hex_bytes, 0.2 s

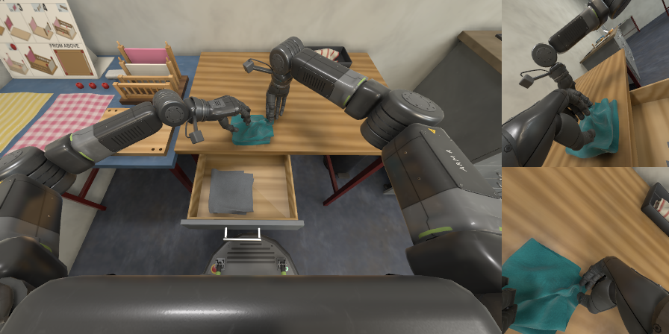R 74 466 474, -3 88 -47, 0 47 88, 12, tips 15 33 124, 21 60 125, 4 60 125, -12 61 122, -27 63 109. L -33 421 394, 37 91 21, -81 42 -40, 26, tips 15 -26 124, 21 -68 125, 4 -67 125, -13 -68 122, -28 -70 109. Base. Head 0 54. Camera 1288, 0 87 49, 100 0 0

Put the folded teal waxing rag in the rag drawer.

800800800800800800D678008008008008008008008008008008008008008008008097AF8228127B5771B83800800800800800800800800800800800800800800800800800800800800
